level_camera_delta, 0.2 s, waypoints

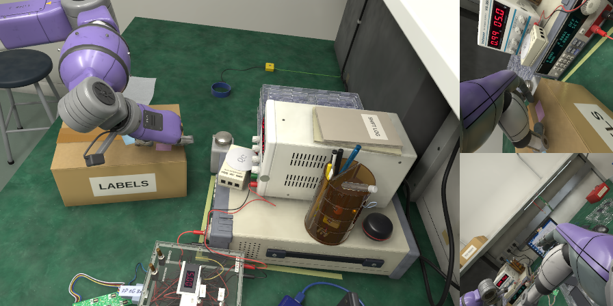R -536 332 185, 75 7 66, 66 -12 -74, 96, tips 15 -12 123, 21 106 124, 4 106 125, -13 107 122. L -100 504 558, -6 83 56, -99 0 -11, 25, tips 16 -19 107, 16 -74 108, 6 -44 70, -10 -41 62. Camera 1385, 6 68 73, 100 -8 0

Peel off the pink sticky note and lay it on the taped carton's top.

L500500500500500500502t500502499i500498499m500500504r500500504
